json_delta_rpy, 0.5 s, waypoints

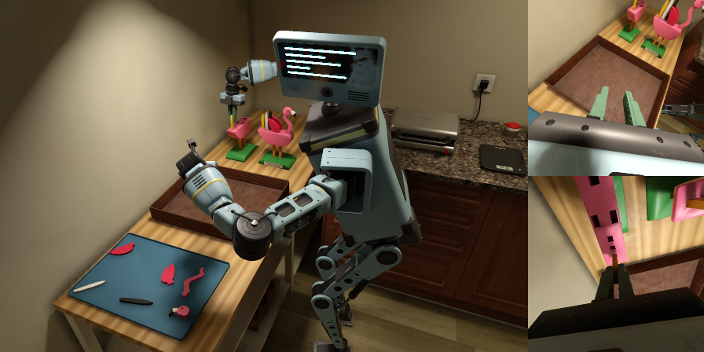R 593 -381 235, 4 19 -98, -97 23 0, 9. L 520 173 292, 15 -75 -64, -98 -19 0, 27. Base. Camera 55 1179 1010, 20 -80 -56, -97 -22 -3

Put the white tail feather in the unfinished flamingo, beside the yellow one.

{"right": {"position": {"x": 0.1, "y": 0.4, "z": 13.3}, "rotation": {"roll": 0.1, "pitch": 0.0, "yaw": 0.0}, "grip": 0.20}, "left": {"position": {"x": -0.1, "y": -0.1, "z": 0.2}}, "base": {"forward": -0.1, "left": 0.2, "turn_left": 0.0}}
